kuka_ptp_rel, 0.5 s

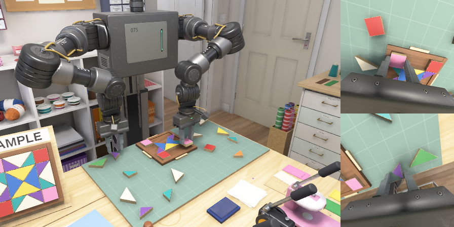R joints 88 43 -120 137 -68 -23 6, 329 -281 48, 0 0 -100, -9 -100 0, 37. L joints 92 -6 -116 94 -63 0 13, 447 -15 54, 1 0 -100, 8 -100 0, 38. Torso joints 758. Base. Camera 1165 -604 604, -74 52 -42, 58 82 0

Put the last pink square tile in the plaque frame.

R: PTP_REL {A1 -2.67, A2 -0.08, A3 -0.12, A4 -2.21, A5 1.06, A6 -1.92, A7 -2.22}
L: PTP_REL {A1 -1.23, A2 -0.25, A3 -0.78, A4 -0.67, A5 0.56, A6 -0.96, A7 -0.88}
L: GRIP(32.3)
